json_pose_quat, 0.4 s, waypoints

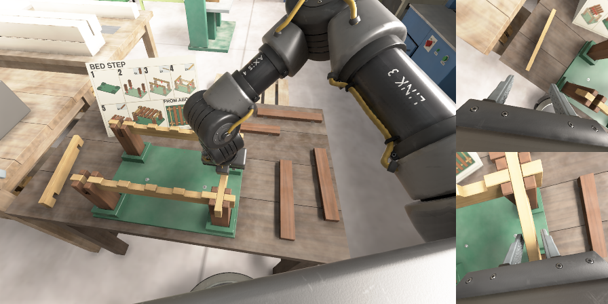R 467 -69 167, 33 -10 -94, -31 -95 0, 36. L 478 534 257, 34 3 -94, 8 -100 0, 72. Base. Head -10 53. Camera 123 -13 698, 59 -10 -80, -17 -98 0
{"right": {"position": [0.467, -0.069, 0.167], "rotation": [0.026, 0.972, -0.155, 0.172], "gripper": 0.036}, "left": {"position": [0.478, 0.534, 0.257], "rotation": [0.006, -0.984, -0.041, -0.174], "gripper": 0.072}, "base": [0.000, 0.000, 0.000], "head": [-0.175, 0.926]}

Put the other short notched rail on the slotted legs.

{"right": {"position": [0.467, -0.069, 0.191]}, "left": {"position": [0.502, 0.533, 0.244], "rotation": [0.004, -0.984, -0.030, -0.174], "gripper": 0.057}}
